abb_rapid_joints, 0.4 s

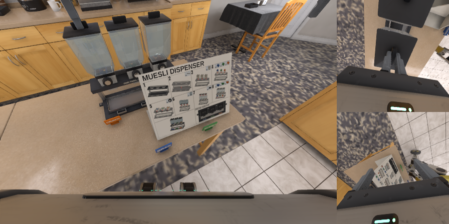R joints 131 55 -111 68 -74 111 89, 457 -422 1202, 0 0 -100, -98 -21 0, 110. L joints 115 29 -105 44 -73 103 -51, 571 300 1160, 2 0 -100, -91 -42 -1, 11. Torso joints 428. Base. Head 0 54. Camera 110 -1 1291, 58 0 -81, 0 -100 0
T_ROB_R: MoveAbsJ [131.3,54.8,-110.9,67.6,-73.7,111.3,89.1], vmax, fine, tool0;
T_ROB_R: g_MoveTo 109.7;
T_ROB_L: MoveAbsJ [115.1,29.0,-105.0,43.9,-73.2,103.3,-51.1], vmax, fine, tool0;
T_ROB_L: g_MoveTo 10.9;
Set_torso [428.3];
Set_base [0.0,0.0,0.0];
Set_head [0.0,54.4];

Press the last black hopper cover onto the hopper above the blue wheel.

T_ROB_R: MoveAbsJ [131.4,54.7,-110.9,67.4,-73.7,111.5,89.0], vmax, fine, tool0;
T_ROB_L: MoveAbsJ [115.1,28.2,-105.0,42.2,-73.1,104.2,-51.8], vmax, fine, tool0;
T_ROB_L: g_MoveTo 0.0;
Set_base [0.1,0.1,0.0];
